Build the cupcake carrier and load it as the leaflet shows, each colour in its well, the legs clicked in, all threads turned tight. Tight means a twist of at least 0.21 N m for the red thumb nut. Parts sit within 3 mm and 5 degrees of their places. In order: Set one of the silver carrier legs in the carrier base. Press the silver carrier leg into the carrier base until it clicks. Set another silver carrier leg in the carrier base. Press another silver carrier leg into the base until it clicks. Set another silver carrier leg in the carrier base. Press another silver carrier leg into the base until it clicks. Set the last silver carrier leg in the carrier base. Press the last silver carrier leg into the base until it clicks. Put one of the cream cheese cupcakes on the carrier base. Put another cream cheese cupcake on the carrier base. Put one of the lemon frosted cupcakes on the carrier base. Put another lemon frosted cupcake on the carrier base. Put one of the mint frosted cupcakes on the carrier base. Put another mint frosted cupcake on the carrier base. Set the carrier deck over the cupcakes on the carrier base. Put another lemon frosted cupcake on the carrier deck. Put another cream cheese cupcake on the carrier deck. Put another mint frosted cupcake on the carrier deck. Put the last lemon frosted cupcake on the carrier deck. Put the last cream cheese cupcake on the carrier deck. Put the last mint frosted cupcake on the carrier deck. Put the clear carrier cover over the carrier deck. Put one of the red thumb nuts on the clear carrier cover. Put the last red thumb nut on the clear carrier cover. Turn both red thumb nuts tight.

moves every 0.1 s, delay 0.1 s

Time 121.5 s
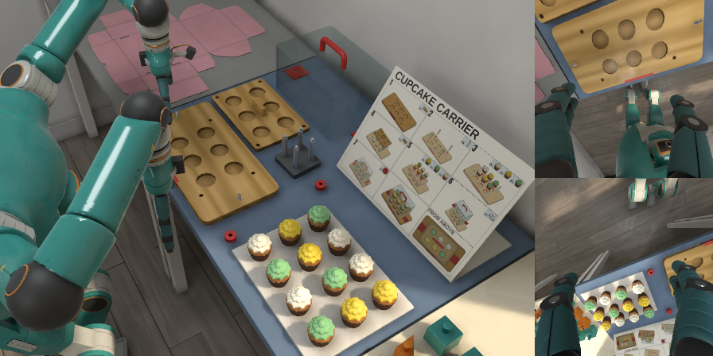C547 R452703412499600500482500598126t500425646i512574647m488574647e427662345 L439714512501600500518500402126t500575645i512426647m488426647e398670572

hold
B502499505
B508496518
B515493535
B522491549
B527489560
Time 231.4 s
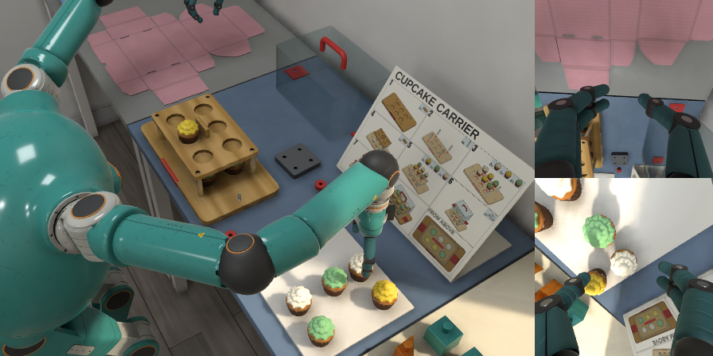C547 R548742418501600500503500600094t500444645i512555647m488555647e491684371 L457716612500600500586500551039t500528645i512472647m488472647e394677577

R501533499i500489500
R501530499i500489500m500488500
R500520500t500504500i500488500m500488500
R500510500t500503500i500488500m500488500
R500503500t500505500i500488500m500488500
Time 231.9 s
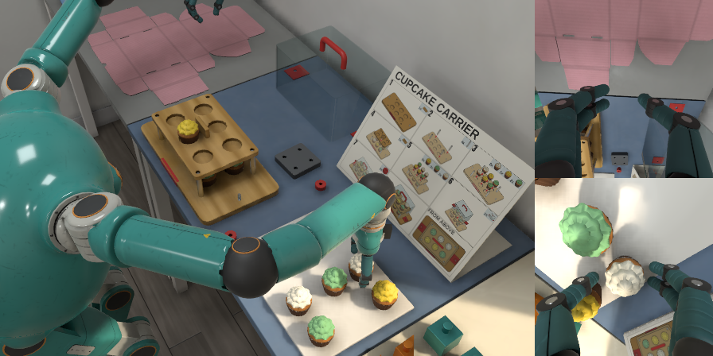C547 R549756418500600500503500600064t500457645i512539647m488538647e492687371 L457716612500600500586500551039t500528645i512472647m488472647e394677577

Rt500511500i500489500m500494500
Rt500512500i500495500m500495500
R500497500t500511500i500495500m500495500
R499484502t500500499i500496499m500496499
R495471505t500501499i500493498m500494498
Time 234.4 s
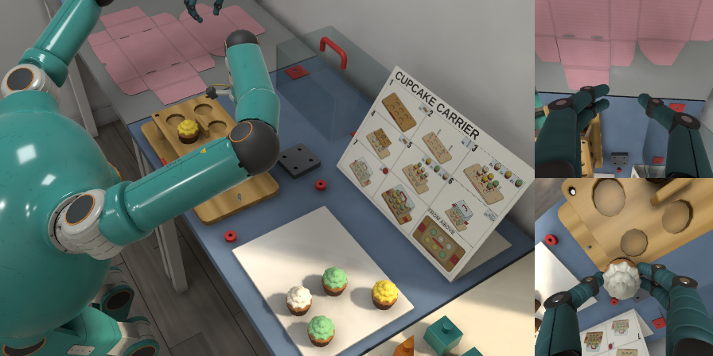C547 R484726497500600500495500600042t500467645i512525646m488526646e491668427 L457716612500600500586500551039t500528645i512472647m488472647e394677577

R467496539e483496541
R469502537500499500500e483500538
R479512524e491506525
R491522510501499501500e500510511
R499518502
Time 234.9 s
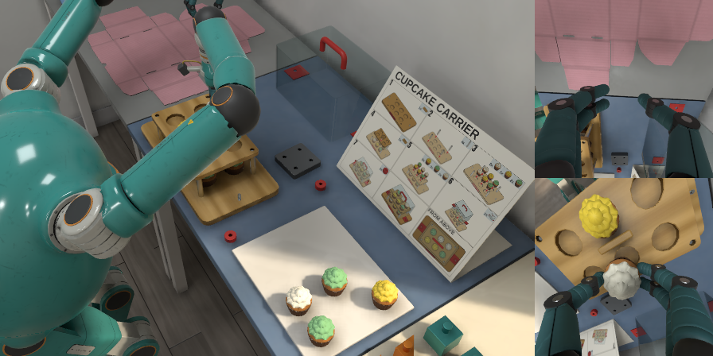C547 R469727515500600499494501600041t500467645i512525646m488525646e485669443 L456716612500600500586500551039t500528645i512472647m488472647e394677577

hold
R500500500
hold
R500501500
R499505502
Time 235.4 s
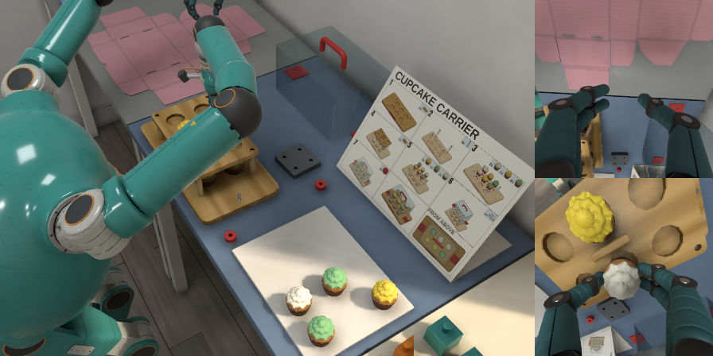C547 R469730515500600500493500600041t500467645i512525646m488525646e486670443 L457716612500600500586500551039t500528645i512472647m488472647e394677577

R499508503
R499510503
R500509501
R500506500500500499500
R500503500
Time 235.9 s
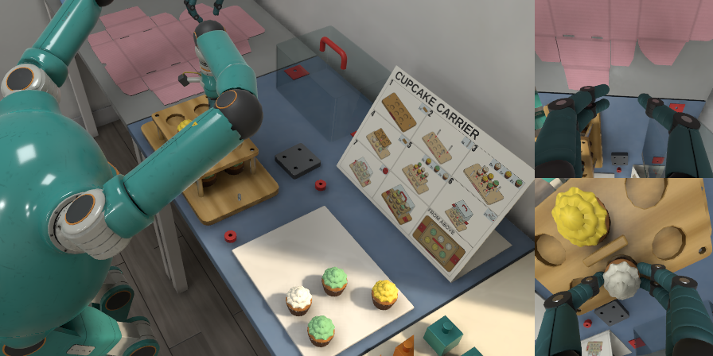C547 R469735516500600500493500600041t500467645i512525646m488525646e486672445 L457716612500600500586500551039t500528645i512472647m488472647e394677577

R500502500
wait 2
Rm500498500
R500501500t500501500i500499500m500499500
Rt500499500i500501500m500501500
Rt500498500i500502500m500502500
R500500500t500496500i500504500m500504500
R500496500t500495500i500505500m500505500
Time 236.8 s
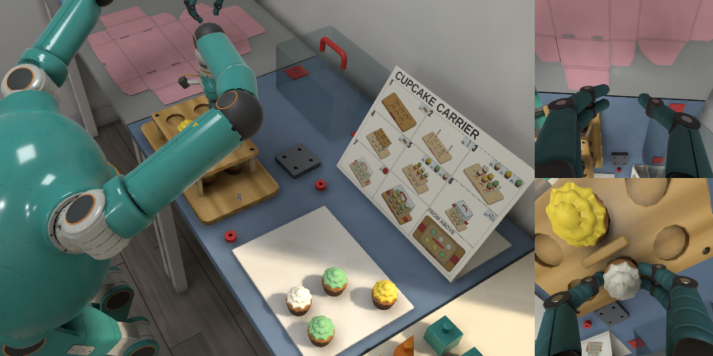C547 R469736516500600500493500600044t500466645i512527646m488527646e486672445 L457716612500600500586500551039t500528645i512472647m488472647e394677577

R500483500t500488500i500515500m500515500
R501469498t500481500i500522500m500522500
R506462490500501500500t500482500i500523500m500522500e496481488
R512464480t500490500m500515500
R519477469500502500500t500496500
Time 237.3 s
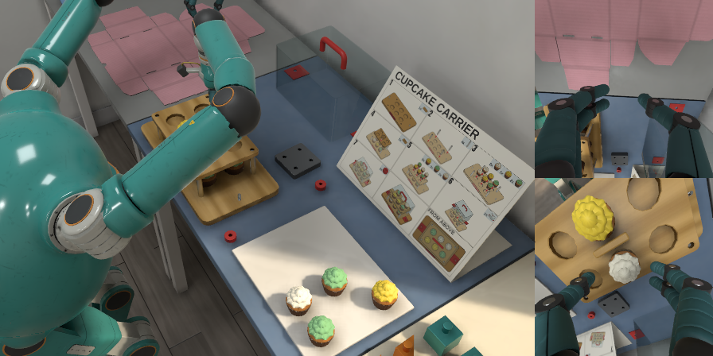C547 R470722513500600500494500600088t500446645i512551647m488550647e485665439 L457716612500600500586500551039t500528645i512472647m488472647e394677577

R524492460500503500500
R527503456500503500500e515500455
R527508455500503500500
R527510456499503500500
R527510456499503500500
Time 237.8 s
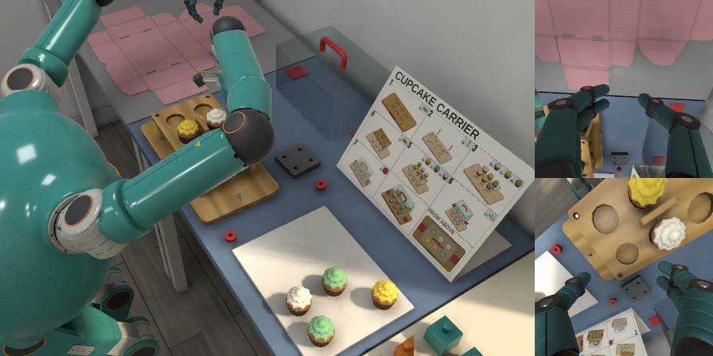C547 R483721491500600501499499600094t500444645i512555647m488555647e493667415 L457716612500600500586500551039t500528645i512472647m488472647e394677577

R527510456499503499500e505508455
R527510456499503499500e501506456
R527510456499503500500e499508457
R527510456500503500500
R527511456500504500500
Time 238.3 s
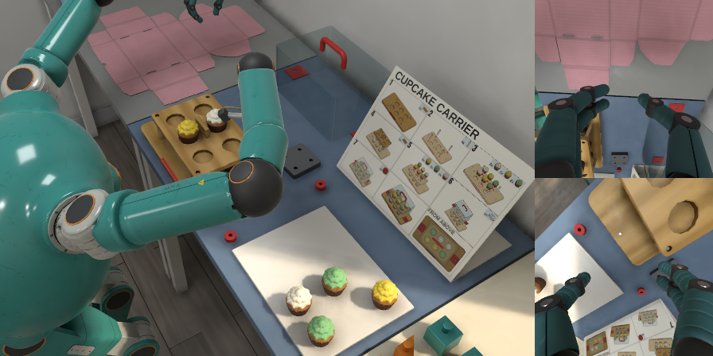C547 R497727466500600500505500600094t500444645i512555647m488555647e494672390 L457716612500600500586500551039t500528645i512472647m488472647e394677577

R526510456499504500500
R526510456499503499500
R526510456499503499500e488508465
R527510455499503500500
R527510456500503500500
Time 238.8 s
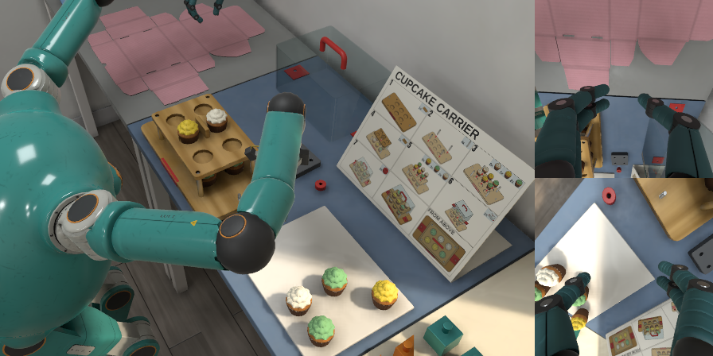C547 R511732442500600500511500599094t500444645i512555647m488555647e488678370 L457716612500600500586500551039t500528645i512472647m488472647e394677577

R527511456500503500500
R526510456499503500500
R526510455499503499500
R525511457500503499500
R522510464500503500500
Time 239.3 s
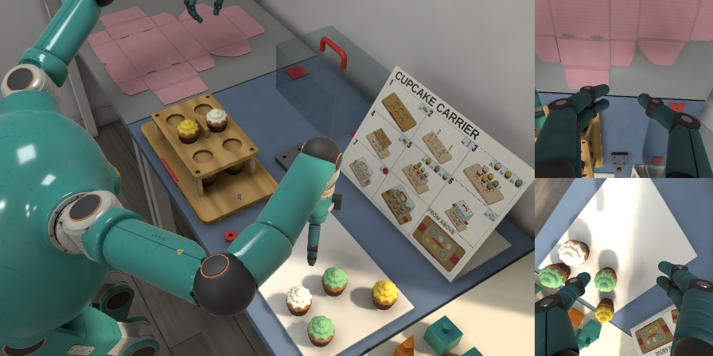C547 R525738418500600500516500599094t500444645i512555647m488555647e481683357 L457716612500600500586500551039t500528645i512472647m488472647e394677577

R516508473499502500500
R509505485
hold
hold
hold
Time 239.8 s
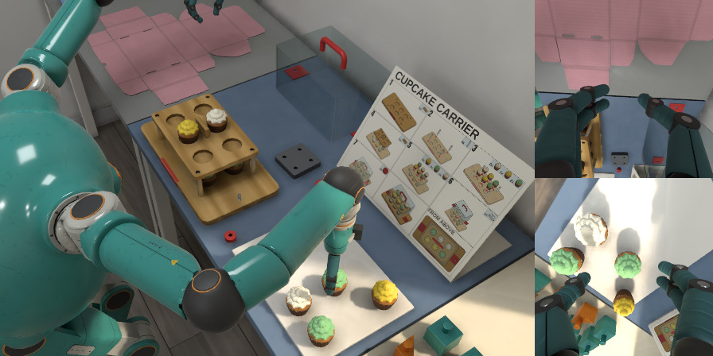C547 R531741408500600500519500598094t500444645i512555647m488555647e480684355 L457716612500600500586500551039t500528645i512472647m488472647e394677577

hold
R503515503t500506500i500496500m500496500
R506530505t500514500i500488500m500488500
R505534504t500512500i500488500
R502529501i500488500m500488500e503501503
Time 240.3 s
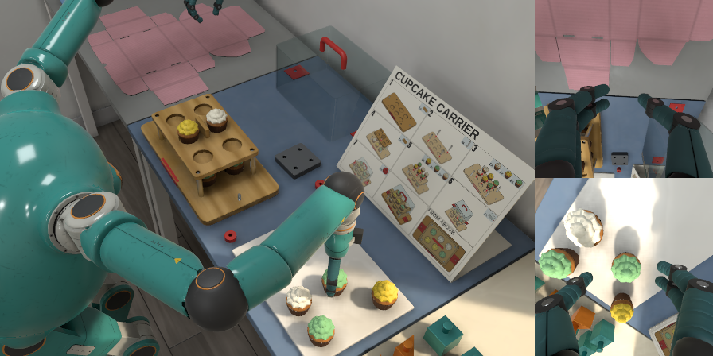C547 R533749409500600499519501598078t500453646i512548647m488548647e482685357 L457716612500600500586500551039t500528645i512472647m488472647e394677577

R500519500t500503500i500488500m500488500
R500509500t500503500i500488500m500488500
Rt500505500i500488500m500488500
R500501500t500511500i500490500m500494500
Rt500512500i500495500m500495500
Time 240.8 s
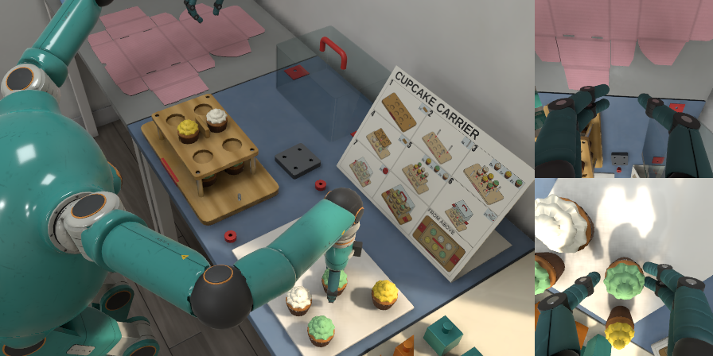C547 R533757409500600500519500598054t500460646i512531647m488531647e482685357 L457716612500600500586500551039t500528645i512472647m488472647e394677577

R500497500t500511500i500496500m500495500
R499484501t500501499i500496499m500496499
R497470506t500502498i500493498m500493498
R488469519500501500500
R479475533500502500500t500506499i500494499m500494499
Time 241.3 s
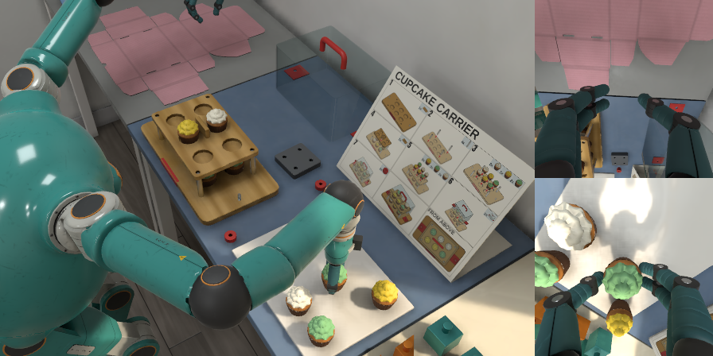C547 R532748411500600500519500598046t500464645i512527646m488528646e482684358 L457716612500600500586500551039t500528645i512472647m488472647e394677577

R475480541500502500500
R474484543500502500500
R473486543501502501500e511490522
R473486544501502501500e511487525
R473485544500502500500
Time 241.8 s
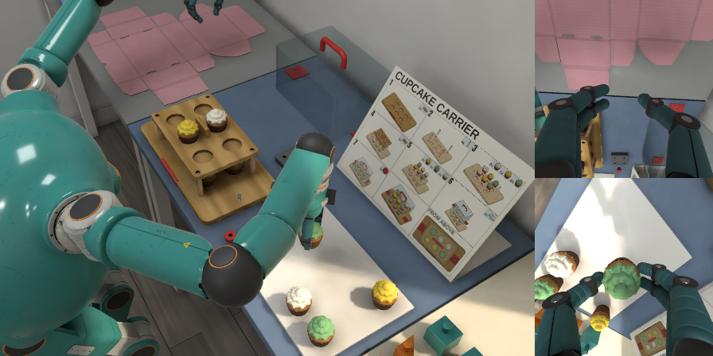C547 R518739434500600500523500597044t500465645i512526646m488527646e488679368 L457716612500600500586500551039t500528645i512472647m488472647e394677577

R472486544500502500500
R473487543501503501500
R473486543
R473485543500502501500e507486537
R473486543500502501500e504484540
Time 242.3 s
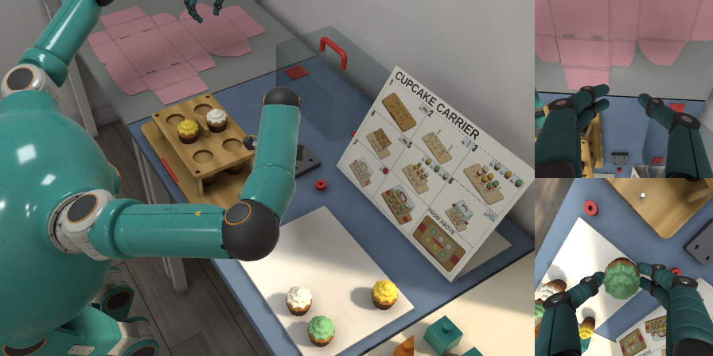C547 R504731457500600500527500596043t500466645i512525646m488526646e493673387 L457716612500600500586500551039t500528645i512472647m488472647e394677577

R473486544501502500500
R472486543501502500500
R472485543500502500500
R473486543500502501500
R473486543500502501500e492489543
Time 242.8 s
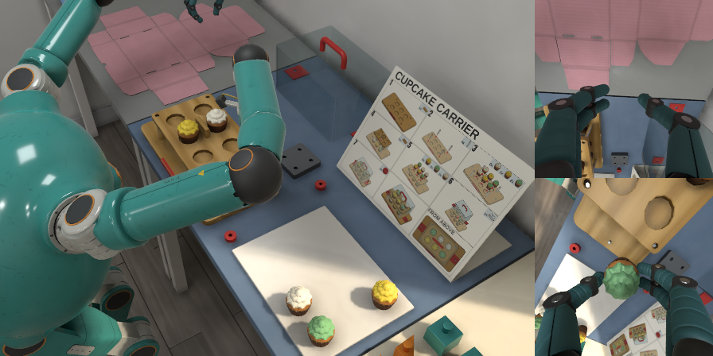C547 R489723481500600499531500595043t500466645i512525646m488526646e493667411 L457716612500600500586500551039t500528645i512472647m488472647e394677577

R473486543501502500500e487486543
R472486543501502500500
R472487542500502500500
R473490543500502500500
R473494544501502500500e478496543
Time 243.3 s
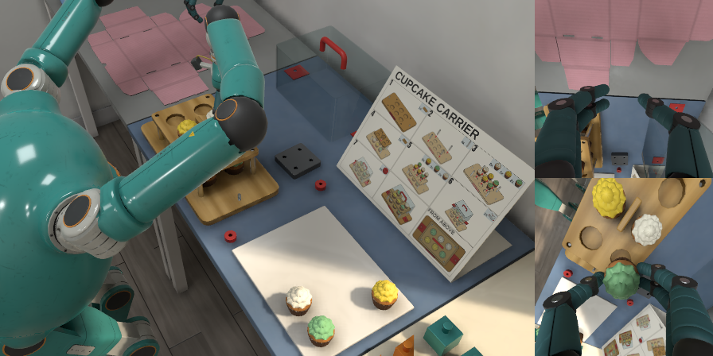C547 R475715505500600499535500594042t500466645i512525646m488526646e485662435 L457716612500600500586500551039t500528645i512472647m488472647e394677577

R472500543501502501500e476499543
R473507542500503500500
R477521537500502500500
R481532531501502500500
R487534521
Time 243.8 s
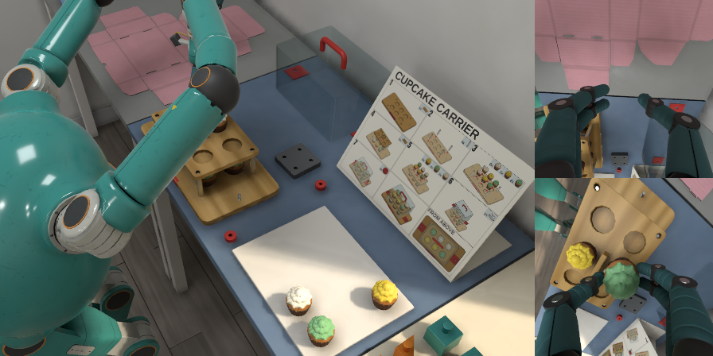C547 R461720527500600499539501592042t500466645i512525646m488526646e474667457 L457716612500600500586500551039t500528645i512472647m488472647e394677577

R492529511
R497516505e499505505
R499505501
hold
hold
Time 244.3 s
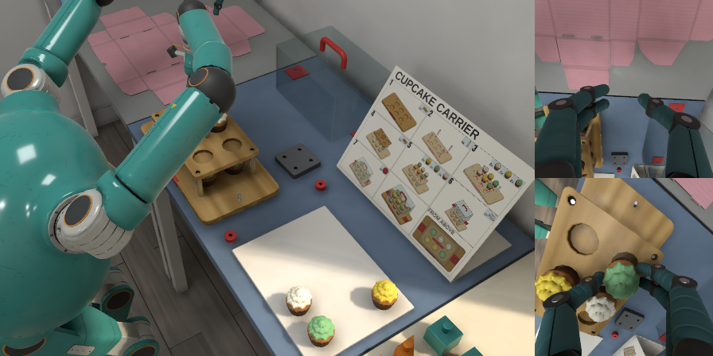C547 R458730532500600500539500592042t500466645i512525646m488526646e473670460 L457716612500600500586500551039t500528645i512472647m488472647e394677577

R502505503
R503509505
R502510504
R501508502t500505499i500496499
R500506500
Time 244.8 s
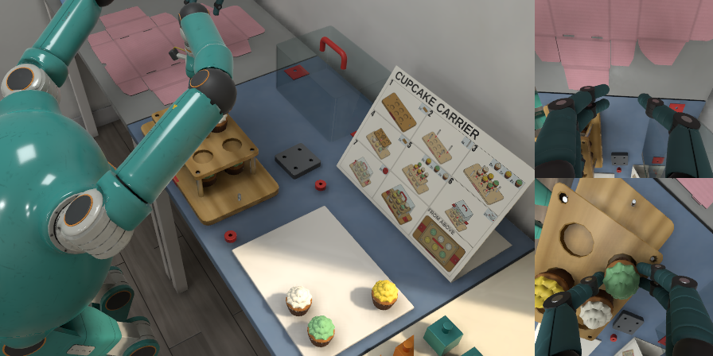C547 R459734534500600500539500592042t500466645i512525646m488526646e473672461 L457716612500600500586500551039t500528645i512472647m488472647e394677577

R499504500
R500502500
hold
hold
R500502500t500502500i500498500m500498500
Rt500499500i500500501m500501500
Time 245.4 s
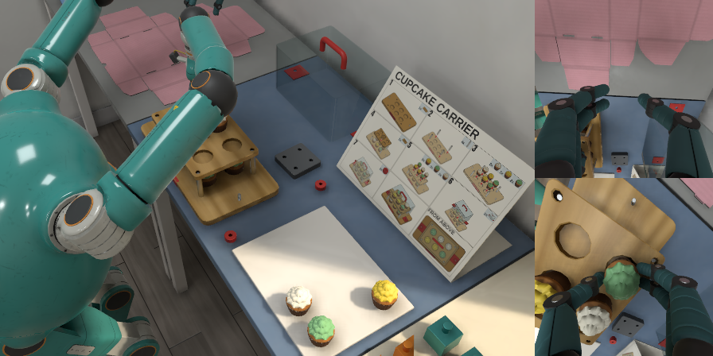C547 R459735534500600500539500592041t500467645i512525646m488525646e474673461 L457716612500600500586500551039t500528645i512472647m488472647e394677577

Rt500498500i500502500m500502500
Rt500497500i500503500m500503500
R500499500t500496500i500504499m500504500
R500495500t500492500i500512500m500511500
R500482500t500485500i500519500m500519500
